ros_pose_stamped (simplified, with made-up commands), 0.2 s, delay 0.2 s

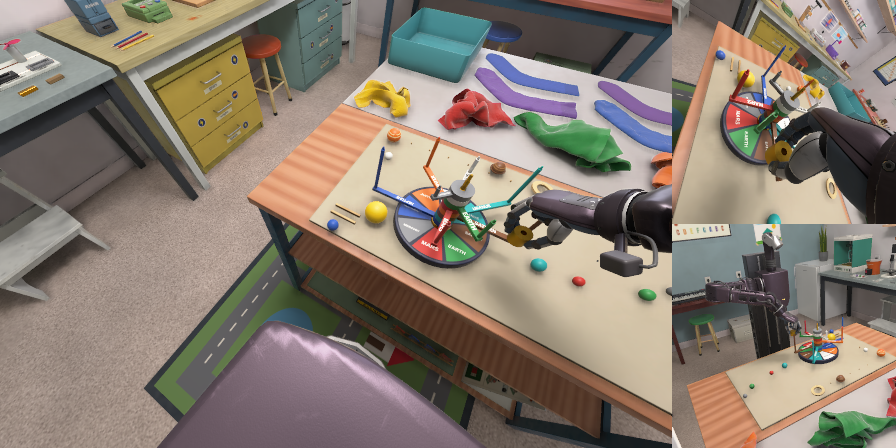R 456 -86 150, 0 -1 -100, 51 86 -1, 21, tips 12 23 104, 20 57 105, 4 58 105, -8 34 48, -18 34 43. Base. Camera 107 39 514, 43 32 -85, 59 -80 0
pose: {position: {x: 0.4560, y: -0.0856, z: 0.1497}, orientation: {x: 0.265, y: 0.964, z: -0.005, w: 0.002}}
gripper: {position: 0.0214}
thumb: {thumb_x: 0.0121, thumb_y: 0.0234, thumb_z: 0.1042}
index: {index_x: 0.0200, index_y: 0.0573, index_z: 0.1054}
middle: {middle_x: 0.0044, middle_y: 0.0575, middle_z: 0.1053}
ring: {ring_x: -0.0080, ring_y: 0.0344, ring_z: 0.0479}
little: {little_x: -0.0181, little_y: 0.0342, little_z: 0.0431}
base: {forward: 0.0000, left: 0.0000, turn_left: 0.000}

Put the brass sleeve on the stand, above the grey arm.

pose: {position: {x: 0.4867, y: -0.0082, z: 0.2029}, orientation: {x: 0.200, y: 0.980, z: -0.002, w: 0.003}}
gripper: {position: 0.0066}
thumb: {thumb_x: 0.0145, thumb_y: 0.0451, thumb_z: 0.0966}
index: {index_x: 0.0190, index_y: 0.0470, index_z: 0.1025}
middle: {middle_x: 0.0049, middle_y: 0.0473, middle_z: 0.1015}
ring: {ring_x: -0.0085, ring_y: 0.0349, ring_z: 0.0474}
little: {little_x: -0.0181, little_y: 0.0352, little_z: 0.0431}
base: {forward: 0.0000, left: 0.0001, turn_left: 0.000}
